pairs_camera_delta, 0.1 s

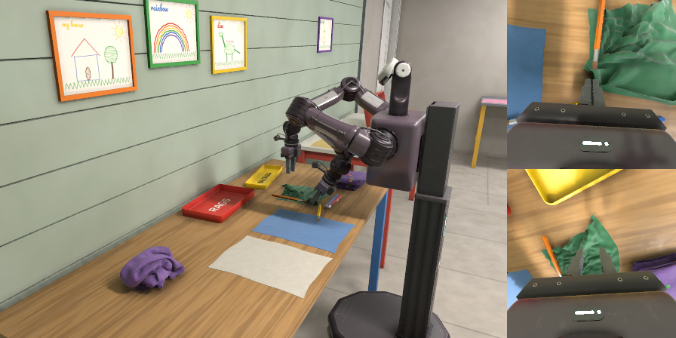R 178 5 1971, 0 95 31, 59 -25 77, 30. L 262 138 1798, -46 72 52, 49 -28 82, 2. Base. Camera 1486, 0 -95 -31

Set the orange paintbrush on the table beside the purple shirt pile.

R: position x=+0 y=+0 z=+0 | L: position x=+5 y=+1 z=-2 grip=-2 | base forward=+6 left=+0 turn_left=+0.0
